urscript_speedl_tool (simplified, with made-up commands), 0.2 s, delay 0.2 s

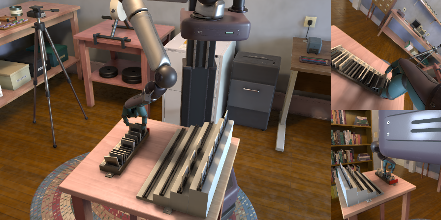R -103 641 975, 0 100 0, -94 0 35, 29, tips 15 16 124, 15 76 125, 6 44 65, -10 41 59, -21 40 54. Base. Camera 720, 1 51 86, 100 -2 0

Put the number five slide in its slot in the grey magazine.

speedl(in_tool([-0.001, 0.000, 0.020, 0.00, 0.00, 0.00]), a=5)
rq_move(219)
set_thumb([-0.005, 0.007, -0.005])
set_index([0.000, 0.000, 0.000])
set_middle([0.000, 0.001, -0.006])
set_ring([0.003, 0.002, -0.007])
set_little([0.000, 0.001, -0.006])
set_base([0.000, 0.000, 0.00])
